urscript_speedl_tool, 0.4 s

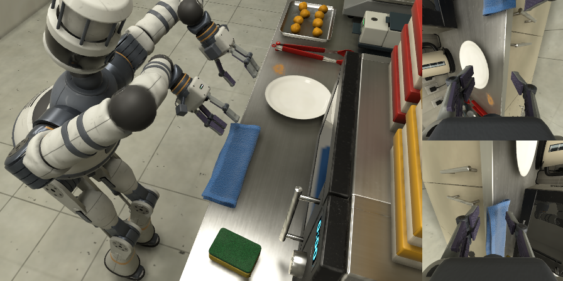R 40 686 681, 76 60 -26, 57 -80 -19, 54. L 89 631 815, 63 75 -22, -71 67 24, 75. Camera 711, 0 75 66, 100 0 0

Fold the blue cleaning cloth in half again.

speedl(in_tool([0.002, -0.008, 0.006, 0.00, 0.01, -0.01]), a=5) # right
rq_move(141) # right
speedl(in_tool([-0.006, -0.002, -0.002, 0.00, 0.00, 0.00]), a=5) # left
rq_move(95) # left
